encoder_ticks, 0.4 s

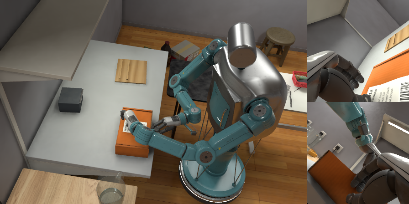R joints 49 8 -83 108 -45 -88 77, 504 58 852, 73 6 -68, 68 6 74, 14, tips 15 32 125, 21 61 126, 4 61 125. L joints 66 11 -33 64 86 -62 -54, 644 -6 900, 14 -49 -86, -24 83 -51, 25, tips 15 -26 124, 21 -67 125, 4 -66 125. Torso joints 213. Base. Camera 862 918 2054, -24 -65 -73, -96 25 10
2608,2136,1099,3279,1536,1051,2926,14,15,32,125,21,61,126,4,61,125,2804,2169,1668,2772,3027,1339,1428,25,15,-26,124,21,-67,125,4,-66,125,213,0,0,2048

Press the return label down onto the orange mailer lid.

2609,2137,1100,3276,1537,1054,2928,14,15,32,125,21,60,126,4,61,125,2744,2218,1668,2899,3010,1340,1489,39,14,-13,127,21,-67,125,4,-66,125,213,0,0,2048
